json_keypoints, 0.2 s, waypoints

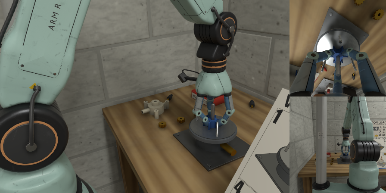R 389 119 80, 0 -1 -100, 98 17 0, 19, tips 0 -16 145, 15 9 146, -16 9 146. Base. Camera 119 -375 421, 16 89 -42, 97 -21 -9
{"arm": {"points": [388.7, 119.7, 199.5, 370.1, 115.7, 79.5, 408.1, 122.3, 79.6], "thumb": [0.0, -16.1, 145.4], "index": [14.8, 8.9, 145.9], "middle": [-15.9, 9.2, 146.0]}, "base": [0.0, 0.0, 0.000]}

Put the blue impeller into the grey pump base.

{"arm": {"points": [388.3, 120.6, 198.5, 376.4, 117.8, 78.5, 401.2, 122.1, 78.6], "thumb": [0.0, -17.0, 145.4], "index": [13.8, 8.9, 145.9], "middle": [-14.9, 9.3, 146.0]}, "base": [-0.2, -0.1, 0.000]}
